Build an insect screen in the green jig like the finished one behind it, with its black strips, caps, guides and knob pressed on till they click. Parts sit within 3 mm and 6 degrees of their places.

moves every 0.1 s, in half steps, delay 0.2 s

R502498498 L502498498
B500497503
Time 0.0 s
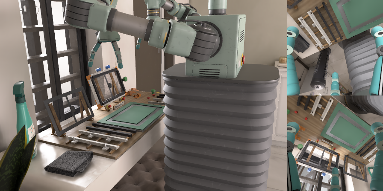C517 R512539600500600500460500408142t500418647i571541647m429541647e562502645 L465548532500600500540500592142t500582647i571459647m429459647e456497462

B498488510
B497475520
R506498504 L506496504 B496463530
B496453538
B495446544
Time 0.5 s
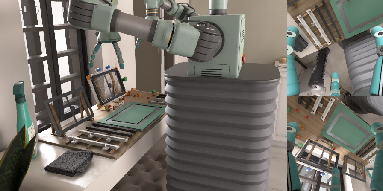C517 R511539602500600501464501407142t500418647i571541647m429541647e560502649 L466549531500600500536500593142t500582647i571459647m429459647e460497463

B494440549
B494438551
B495439550
B495444546
B495450541
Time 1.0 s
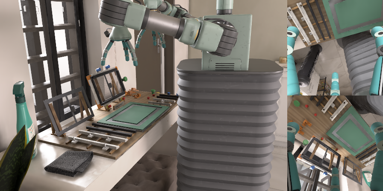C517 R510539618500600500480500402142t500418647i571541647m429541647e550502669 L477548541500600500520500598142t500582647i571459647m429459647e481497470

B496458535
B497468526
B498481516
hold
hold
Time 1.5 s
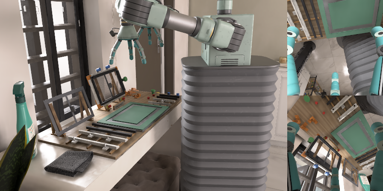C517 R506540630500600500493500400142t500418647i571541647m429541647e537502687 L484548549500600499507501600142t500582647i571459647m429459647e499497480

hold
hold
hold
hold
hold
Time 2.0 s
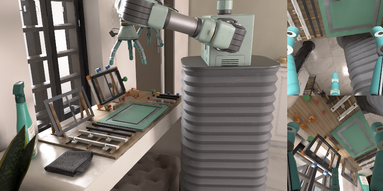C517 R506539628500600500493500400142t500418647i571541647m429541647e538502687 L484548548500600500507500600142t500582647i571459647m429459647e499497480

hold
hold
hold
hold
hold
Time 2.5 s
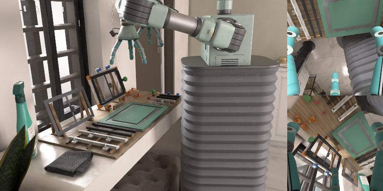C517 R506539629500600500493500400142t500418647i571541647m429541647e538502687 L484548548500600500507500600142t500582647i571459647m429459647e499497480

hold
hold
hold
hold
hold
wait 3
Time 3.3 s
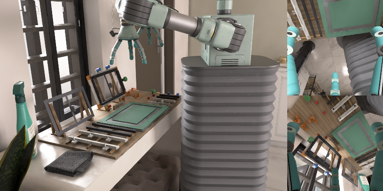C517 R506539629500600500493500400142t500418647i571541647m429541647e538502687 L484548548500600500507500600142t500582647i571459647m429459647e499497480

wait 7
R502504500500498500500t500502500i499499500m501499500 L500500494t500498500i498501500m502501500
R502512504500496500500t500510500i492495500m508495500 L498504490t500490500i491505500m509505500
R500522508500490500500t500512500i490494500m510494500 L494510486t500488500i490506500m510506500
R500530510500484500500t500510500i491495500m509495500 L494514484500502500500t500490500i490506500m510506500
R498536512500474500500t500507499i491495499m509495499 L490518480t500493500i491505500m509505500
R498542514500468500500t500506500i491495500m509495500 L490520476500504500500t500494500i490506500m510506500
R498546516500462500500t500505500i491495500m509495500 L485524472500504500500t500495500i490506500m510506500
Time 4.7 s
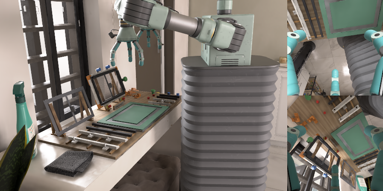C517 R505544631500600500501500400118t500433647i558533647m442533647e539505689 L482551546500600500508500600118t500568647i558467647m442467647e499498478

R498550516500458500500t500506500i490494500m510494500 L485526468500504500500t500494500i490506500m510506500
R496552518500454502500t500507500i490494500m510494500 L481530466500506500500t500493500i490506500m510506500
R496554518500452502500t500508500i490494500m510494500 L479532462500506502500t500492500i490506500m510506500
R494554520500452502500t500508500i490494497m510494497 L477536460500508502500t500491500i490506496m510506496
R494556520500450500500t500508500i490494493m510494493 L475540457500508500500t500491500i490506491m510506491
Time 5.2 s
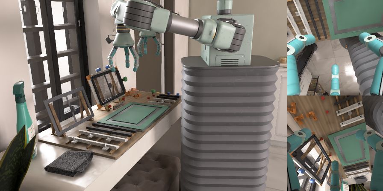C517 R504555635500600500531500405088t500443647i543525647m457525647e542510692 L478557540500600500512500599087t500557647i542476647m458476647e500502473

R494556520500450500500t500508500i490494489m510494489 L473544455500508500500t500491500i489506487m511506487
R494556520500450500500t500510498i489494489m511494489 L473544453500508500500t500490496i490505490m510505490
R494556520500450502500t500512493i490495493m510495493 L471546453500510500500t500488491i490505494m510505494
R494556520500450502500t500512490i492496497m508496497 L473546451500510500500t500488488i491505498m509505498
R494556520500450502500t500512489i497498499m503498499 L473546453500510500500t500488490i495503499m505503499
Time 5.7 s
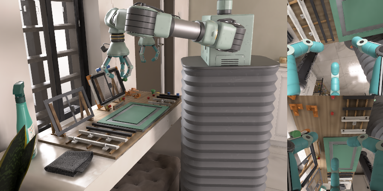C517 R503567639500600500562500422052t500458644i526515634m474515634e546515695 L472566531500600500517500599050t500541643i525485633m475485633e501507467

R492556522502450500500t500510492i497498499m503498499 L473548453500510502500t500491494i496503500m504503500
R492556522502450500500t500508496 L471548453500510502500t500493498i497502500m503502500
R492558522500450500500i499500500m501500500 L471548453500508502500t500495499i497502500m503502500
R492558522500450500500t500499502i492495496m508495496 L473546453500508500500t500495500
R490558522500450502500t500493502i500499500m500499500 L473546453500508500500t500495500
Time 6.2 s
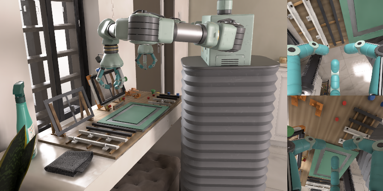C517 R501579644500600500586500449034t500474633i521512633m479512633e548520696 L466576522500600500524500597029t500526633i518490633m482490633e503512462

R488558522500450502500t500503499i501500500m499500500 L473546453500510500500t500497499i498501499m502501499
R488560522500452502500t500505499i503502502m497502502 L473548453500510500500t500494497i493504496m507504496
R489560524500452500500t500505499 L473548455500510500500t500499499i498501499m502501499
R489562524500452500500 L473548455500508502500t500496499i496503498m504503498
R487562526500452500500 L473550455500508502500t500501502i504498502m496498502
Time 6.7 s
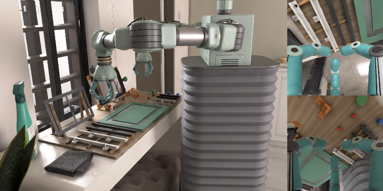C517 R498592649500600500598500482032t500475633i520512632m480512632e549524697 L460586513501600500531500595017t500519631i513492630m487492630e504518459

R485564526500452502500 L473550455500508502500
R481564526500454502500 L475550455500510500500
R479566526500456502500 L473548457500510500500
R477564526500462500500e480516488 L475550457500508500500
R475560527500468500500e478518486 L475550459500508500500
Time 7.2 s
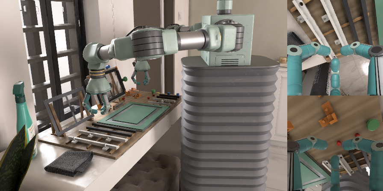C517 R494606654500600500599500515032t500475633i521512633m479512633e549529696 L454597503500600500536500593023t500520633i517491632m483491632e505523457

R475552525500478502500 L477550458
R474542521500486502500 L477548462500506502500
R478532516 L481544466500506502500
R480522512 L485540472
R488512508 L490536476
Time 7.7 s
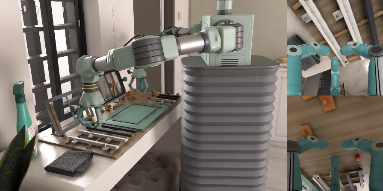C517 R489617659500600500595500531032t500475633i521512633m479512633e545533694 L449607495500600500541500591023t500520633i517490632m483490632e505529457

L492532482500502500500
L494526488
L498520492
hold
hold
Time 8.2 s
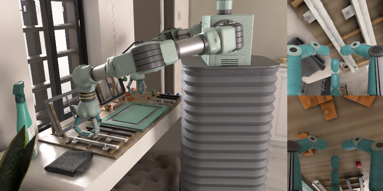C517 R487619660500600500595500531032t500475633i521512633m479512633e544534694 L446614492500600500542500591023t500520633i517490632m483490632e505533459

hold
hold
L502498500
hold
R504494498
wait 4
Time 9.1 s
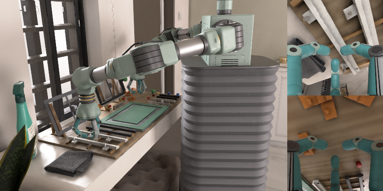C517 R487619660500600500595500531032t500475633i521512633m479512633e545533694 L446615492500600500542500591023t500520633i517490632m483490632e505534459

hold
R502496500
R502488500
R502480500
R502468498
R502464498
R502464498
R502470500
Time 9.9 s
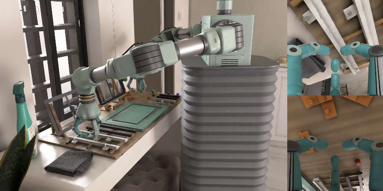C517 R487616660500600500595500531032t500475633i521512633m479512633e545532694 L446615492500600500542500591023t500520633i517490632m483490632e505534459

R504480498
R502488498
hold
hold
hold
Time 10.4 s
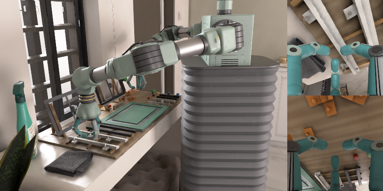C517 R487611660500600500595500531032t500475633i521512633m479512633e546530695 L446615492500600500542500591023t500520633i517490632m483490632e505534459

Rt500491505i491495503m509495503
Rt500466511
Rt500469510i490495502m510495502
Rt500469506i490494502m510494502
Rt500474501i490494501m510494501
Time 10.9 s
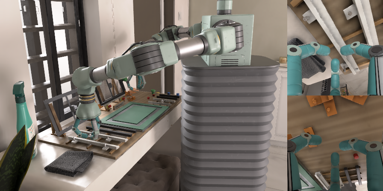C517 R487611660500600500595500531038t500448644i513507636m487507636e546530695 L446615492500600500542500591023t500520633i517490632m483490632e505534459

Rt500475499i493496502m507496502
Rt500476496i498499504m502499504
Rt500483495i501501505m499501505
Rt500492497i502502505m498502505
Rt500494497i503502504m497502504
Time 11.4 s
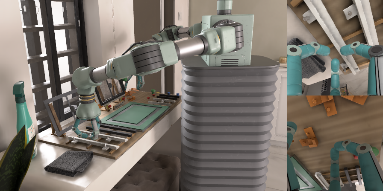C517 R487611660500600500595500531055t500409642i507503642m493503642e546530695 L446615492500600500542500591023t500520633i517490632m483490632e505534459

hold
Ri501501501m499501501
hold
Rt500499500
R512496498
R528492495500498500500
R550498489502490500500
R572510481502480500500
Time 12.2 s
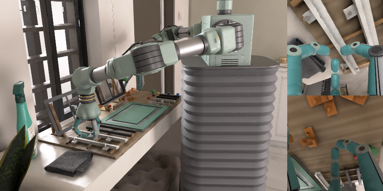C517 R488611660500600500595500531064t500403639i510506646m490506646e547530695 L446615492500600500542500591023t500520633i517490632m483490632e505534459

R587524472500474500500
R595532466500478500500
R577528472500486500500
R544520487
R510510502
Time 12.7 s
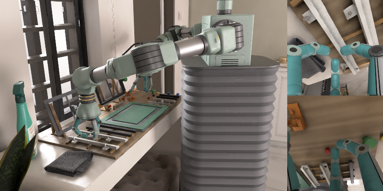C517 R503615655500600500590500543064t500403639i510506646m490506646e554532699 L446615492500600500542500591023t500520633i517490632m483490632e505534459

R492504510
R486502512
R488500510
R490498510
R492498508
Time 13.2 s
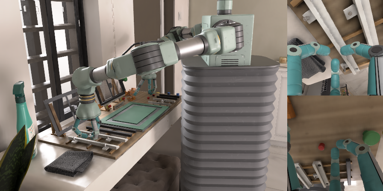C517 R505617656500600500589500545064t500403640i510506646m490506646e555532699 L446615492500600500542500591023t500520633i517490632m483490632e505534459

R494498504500498500500
R498498502
hold
hold
R506502500
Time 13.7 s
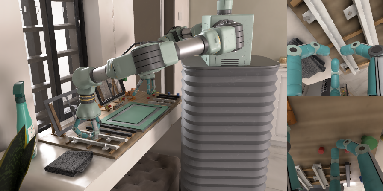C517 R503617657500600500589500546064t500403640i510506646m490506646e554532699 L446615492500600500542500591023t500520633i517490632m483490632e505534459

R508508500500502500500
R508512502
R506510502
R504506500
Rt500499499
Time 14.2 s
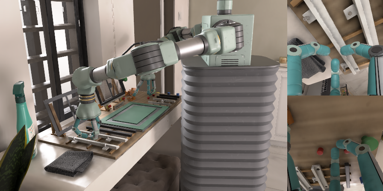C517 R504619658500600500589500545064t500403639i510506646m490506646e555533699 L446615492500600500542500591023t500520633i517490632m483490632e505534459

R508502494t500496497
R512500490t500493494
R522500484t500491493
R528498477t500497498
R533496471t500505504
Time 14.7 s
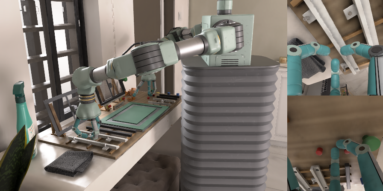C517 R505620656500600500589500545069t500395633i510506646m490506646e555533699 L446615492500600500542500591023t500520633i517490632m483490632e505534459

R535496471t500509507
R531496475t500507505
R524496482
R514492488t500502501
R508482494e496488500
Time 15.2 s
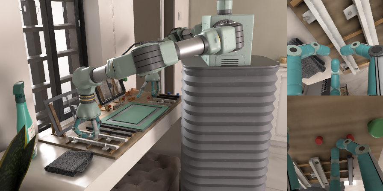C517 R511620651500600500589500545064t500402639i510506646m490506646e556534699 L446615492500600500542500591023t500520633i517490632m483490632e505534459

R504468498
R502460498
R502466498
hold
hold
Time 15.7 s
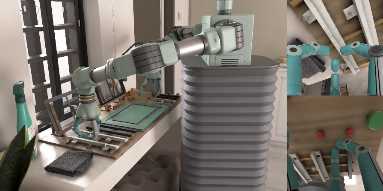C517 R512615651500600500589500545064t500403639i510506646m490506646e557531700 L446615492500600500542500591023t500520633i517490632m483490632e505534459

hold
hold
Rt500519507i511506499m489506499
Rt500536513
Rt500538511i512507500m488507500
Rt500532503i513508501m487508501
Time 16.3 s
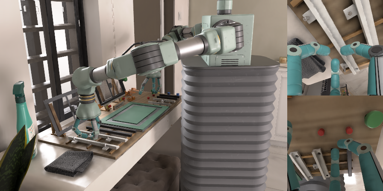C517 R512614651500600500589500545061t500422647i517509645m483509645e557531700 L446615492500600500542500591023t500520633i517490632m483490632e505534459

Rt500521499
Rt500517497
Rt500514495
Rt500509496
Rt500504498
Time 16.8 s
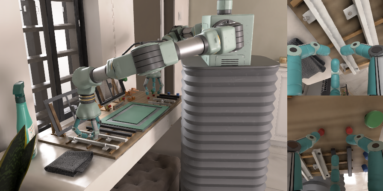C517 R512614651500600500589500545056t500460650i529517646m471517646e557531700 L446615492500600500542500591023t500520633i517490632m483490632e505534459

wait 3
R502496500
R502488500
R502478500
R502468498
R502464498
R502464498
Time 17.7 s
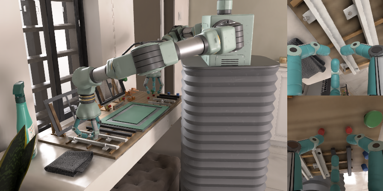C517 R512612651500600500589500545052t500466647i530517646m470517646e557530700 L446615492500600500542500591023t500520633i517490632m483490632e505534459

R502470500
R502480500
hold
hold
R502496498
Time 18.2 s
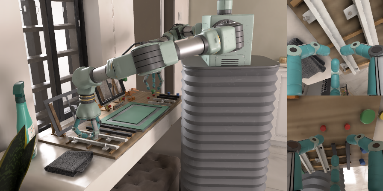C517 R512607651500600500589500545052t500466647i530517646m470517646e558528701 L446615492500600500542500591023t500520633i517490632m483490632e505534459

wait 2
Rt500477500i490494502m510494502
Rt500474502i490494503m510494503
Rt500472499i489494501m511494501
Rt500480498i487492498m513492498
Rt500484498
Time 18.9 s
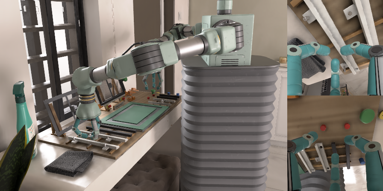C517 R512606651500600500589500545056t500444648i522513649m478513649e558528701 L446615492500600500542500591023t500520633i517490632m483490632e505534459

Rt500489499
Rt500491499
Rt500491499
Rt500491498i499500500m501500500
Rt500490497
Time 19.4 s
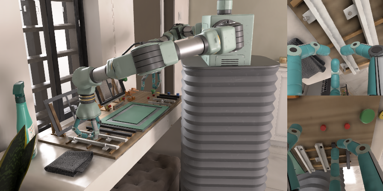C517 R512606651500600500589500545053t500421646i511506647m489506647e558528701 L446615492500600500542500591023t500520633i517490632m483490632e505534459

Rt500490496
Rt500490496
hold
hold
R492494510500490500500
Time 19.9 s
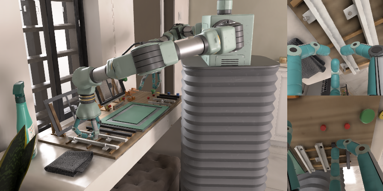C517 R512606651500600500589500545063t500404640i510506647m490506647e558528701 L446615492500600500542500591023t500520633i517490632m483490632e505534459

R480492520500476500500
R465498535500456500500
R455508545500438500500
R447522553500424500500
R443532557500420502500
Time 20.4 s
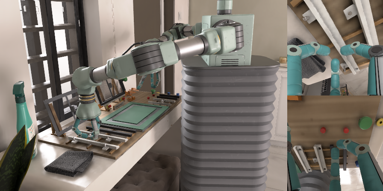C517 R508606654500600500582500558064t500403640i510506647m490506647e558527701 L446615492500600500542500591023t500520633i517490632m483490632e505534459

R449544553500428502500
R455552545500440502500
R467542531500462500500
R474526517
R478510506
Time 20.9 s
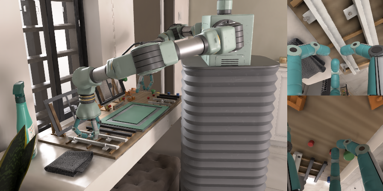C517 R498614665500600500544500590064t500403640i510506647m490506647e553529699 L446615492500600500542500591023t500520633i517490632m483490632e505534459

R482502502
R484500502
R486498502
R488498502e484496492
R490498500
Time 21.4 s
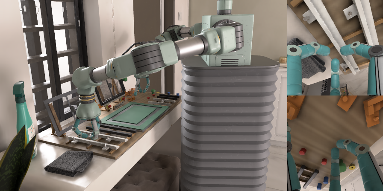C517 R493617667501600500540500592064t500403640i510506647m490506647e550530697 L446615492500600500542500591023t500520633i517490632m483490632e505534459

hold
hold
hold
hold
R504502504
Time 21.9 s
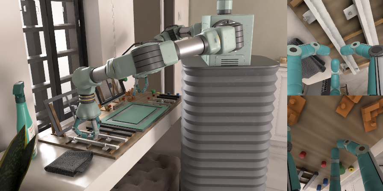C517 R491617667500600500540500592064t500403640i510506647m490506647e549529697 L446615492500600500542500591023t500520633i517490632m483490632e505534459

R504508506
R504510506
R504510504
hold
R504502500
R510500498t500497497
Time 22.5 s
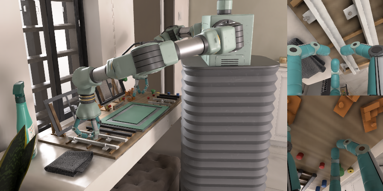C517 R491619668500600500540500592065t500402640i510506647m490506647e549530697 L446615492500600500542500591023t500520633i517490632m483490632e505534459

R516500496t500494494
R528500493t500491492
R536498493t500497498
R542496493t500504504
R544496491t500508506
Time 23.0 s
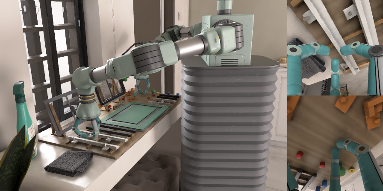C517 R495620667500600500540500592070t500395633i510506647m490506647e552530698 L446615492500600500542500591023t500520633i517490632m483490632e505534459

R538496491
R530496493t500503502
R518490496
R510482498
R504468498
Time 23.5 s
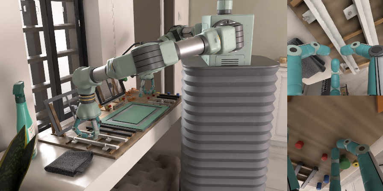C517 R502620666500600500540500592065t500403639i510506647m490506647e556530700 L446615492500600500542500591023t500520633i517490632m483490632e505534459

R502458498
R502466498
R502478498
hold
R502496500
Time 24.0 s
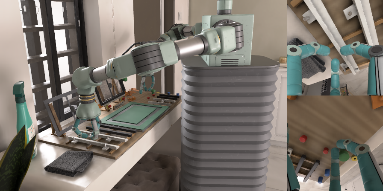C517 R502614666500600500540500592064t500403639i510506647m490506647e558528701 L446615492500600500542500591023t500520633i517490632m483490632e505534459

hold
hold
Rt500519507i510506499m490506499
Rt500534513
Rt500539511i512507500m488507500
Rt500533504i513507501m487507501
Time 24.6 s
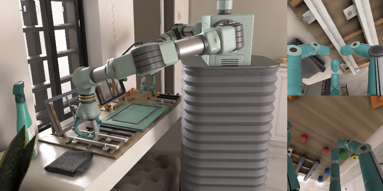C517 R502614666500600500540500592063t500414644i514508646m486508646e558528701 L446615492500600500542500591023t500520633i517490632m483490632e505534459

Rt500522499
Rt500517496
Rt500514495
hold
hold
